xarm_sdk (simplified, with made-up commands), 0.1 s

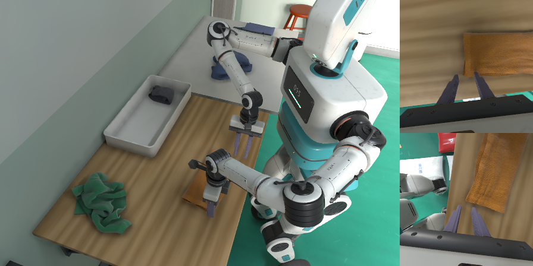R 275 -67 819, 8 13 -99, 87 -49 1, 32. L 443 166 817, 0 0 -100, -48 -87 0, 48. Base. Camera 623 746 1788, -15 -70 -70, -98 18 3
right.set_servo_cartesian([274.8, -66.7, 818.7, 179.7, -8.4, 60.9])
right.set_gripper_position(210)
left.set_servo_cartesian([442.6, 165.7, 816.9, 179.9, -0.2, -29.0])
left.set_gripper_position(316)
base.move(0.0, 0.0, 0.0)

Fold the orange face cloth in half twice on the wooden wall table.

right.set_servo_cartesian([273.7, -74.6, 841.7, 179.8, -8.3, 61.0])
left.set_servo_cartesian([446.5, 172.2, 841.9, 180.1, -0.2, -29.0])
base.move(-0.1, -0.1, 0.0)
